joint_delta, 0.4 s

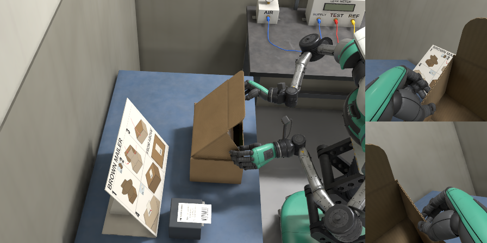R joints 54 55 -75 132 -25 -87 153, 526 -151 182, 86 35 -38, 46 -84 27, 0, tips 16 38 124, 20 55 125, 4 50 125, -12 50 121, -27 49 109. L joints 53 49 -74 130 -26 -91 149, 523 128 178, 86 -33 -40, -46 -84 -28, 18, tips 16 -31 125, 21 -66 125, 5 -62 125, -12 -62 122, -28 -62 109. Torso joints 239. Base. Camera 641 1223 1433, 5 -70 -71, -100 -7 1

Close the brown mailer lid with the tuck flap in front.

R502500499496508506494500t496518492i500489496m500498499r500499500l500501501 L497497506522507470487502t499501500i500502500m500497501r499496500l500494500 B500500500
